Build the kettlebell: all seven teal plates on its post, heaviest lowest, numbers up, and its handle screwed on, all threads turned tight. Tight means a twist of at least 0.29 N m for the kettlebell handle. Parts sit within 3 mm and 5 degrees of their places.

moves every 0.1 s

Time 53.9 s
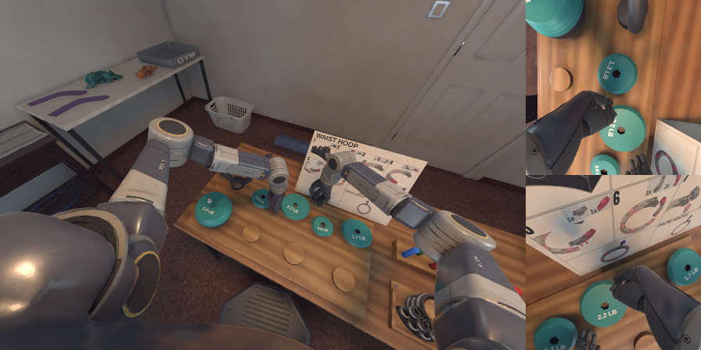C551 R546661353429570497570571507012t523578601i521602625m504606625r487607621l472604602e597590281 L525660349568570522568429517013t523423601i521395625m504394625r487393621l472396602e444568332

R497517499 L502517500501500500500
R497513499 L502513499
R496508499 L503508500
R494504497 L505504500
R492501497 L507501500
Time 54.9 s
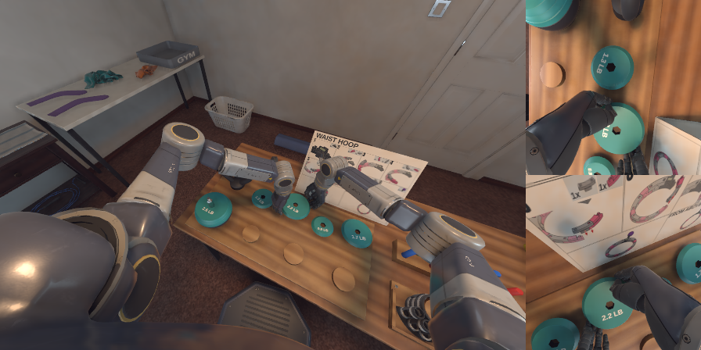C552 R542664351430571498571570509017t523578601i521610623m504610624r487611620l472604602e594593281 L529664350566571522570430517016t523423601i522392623m504391625r487390620l472396602e450571331

R494477497501500502500m500496501 L505477499r500503501
R494479497 L505479498m500504501
R495485497501500501500 L504484499501499498500m500504501
R495491498 L504490499i500504502r500505502
R495495499r500495502
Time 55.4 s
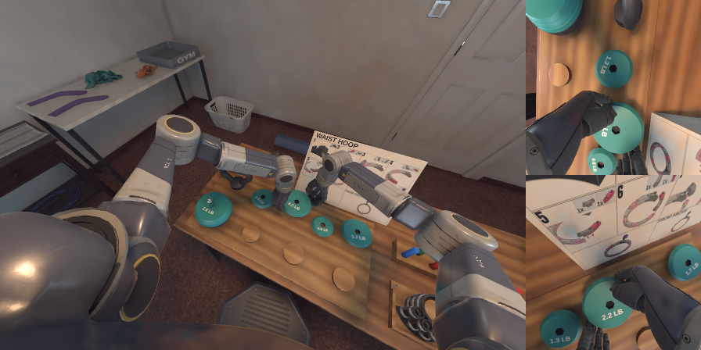C552 R542657351430571499571570509018t523578601i521610622m505611624r487612620l472604602e597590281 L530657349566571524569430516017t523423601i522390623m504390625r487388620l472396602e449567332

Ri500495502 Lm500504501
hold
R494495498 L502494499r499506502
R489487498r499494502 L498486499i500505502
R483477498500499502500 L492477499
